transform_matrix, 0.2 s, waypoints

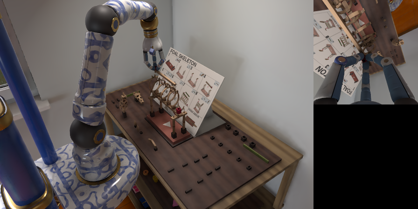R 495 206 318, 5 -2 -100, -38 93 -3, 6, tips 0 -13 146, 7 4 146, -11 6 147. Base. Camera -122 -633 833, 48 66 -57, 78 -62 -6
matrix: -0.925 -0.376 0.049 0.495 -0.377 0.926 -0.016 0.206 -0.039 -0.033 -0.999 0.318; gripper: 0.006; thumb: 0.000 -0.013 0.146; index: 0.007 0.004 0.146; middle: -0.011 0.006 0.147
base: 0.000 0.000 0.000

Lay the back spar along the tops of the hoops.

matrix: -0.925 -0.377 0.046 0.495 -0.378 0.926 -0.015 0.206 -0.037 -0.031 -0.999 0.318; gripper: 0.000; thumb: 0.000 -0.008 0.144; index: 0.005 0.003 0.145; middle: -0.005 0.000 0.144
